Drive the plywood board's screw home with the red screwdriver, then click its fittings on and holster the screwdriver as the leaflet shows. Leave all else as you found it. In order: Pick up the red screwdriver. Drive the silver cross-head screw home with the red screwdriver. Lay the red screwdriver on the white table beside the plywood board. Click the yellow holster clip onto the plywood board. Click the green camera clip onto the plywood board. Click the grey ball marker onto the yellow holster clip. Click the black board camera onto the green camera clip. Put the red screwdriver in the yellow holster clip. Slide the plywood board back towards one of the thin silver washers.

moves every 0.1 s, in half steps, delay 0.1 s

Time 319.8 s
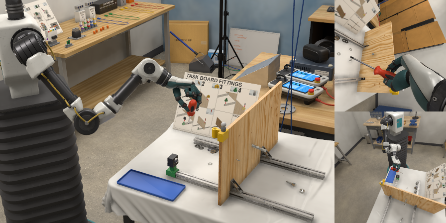C525 R514686656538582457587483545020t518529624i524564626m506564625r490543556l478542551e413695649

R535410437464490483500t501540480m499482491
R534408434464488483500
R535410435465488486500
R534408432465490486500
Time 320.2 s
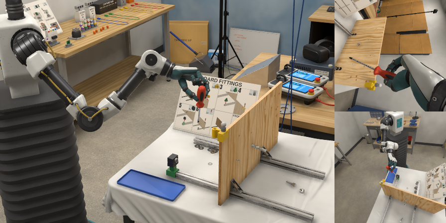C525 R521671644548567444583485554020t517530624i524563626m506565625r490543556l478542551e419688641

R534412434467492486500
R530418437467492485500
R525436448473494487500
R519460460480494491500
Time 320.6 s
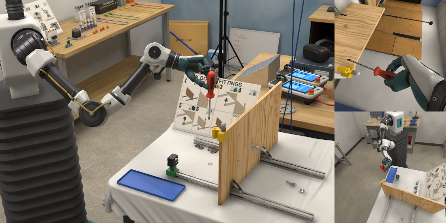C525 R529652629559547434578491562020t516530624i524563626m506566625r490543556l478542551e424680634

R508492477489496495500
R502514490495498497500
R498524499
R497516501498500499500
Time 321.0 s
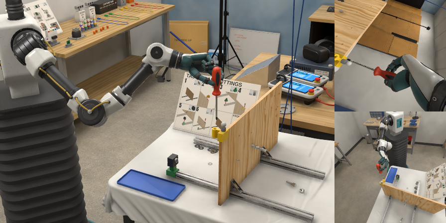C525 R533649623562538431575494565020t515530624i524563626m506566625r490543556l478542551e423677629

R496506503
hold
hold
hold
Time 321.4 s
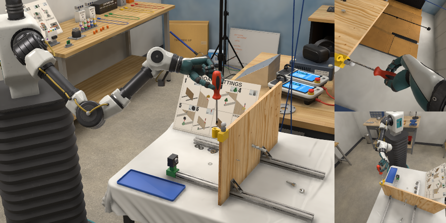C525 R533652623562537431575494565020t515530624i524563626m506566625r490543556l478542551e422679629

hold
hold
R495496502
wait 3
R496498503
R498502504497500501500
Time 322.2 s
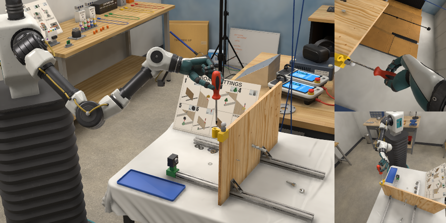C525 R532652623562537431575494565020t515530624i524563626m506566625r490543556l478542551e422679629

R497508505496498503500
R497512505496498505500
R497512505496498505500
R496512503
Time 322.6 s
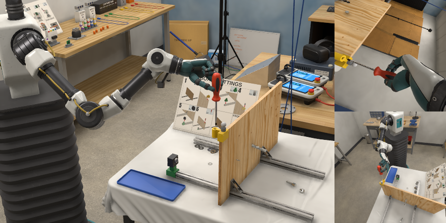C525 R532654624562537431575497566020t515530624i524563626m506566625r490543556l478542551e421679629

R496510503
R497510501
R497508501
R497508501
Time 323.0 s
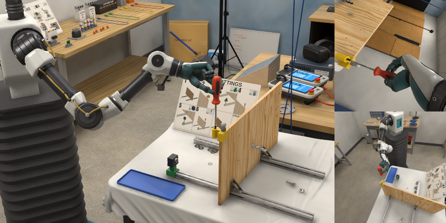C525 R532657624562537431575499566020t515530624i524563626m506566625r490543556l478542551e421680630

R496504503
R496502503
hold
hold
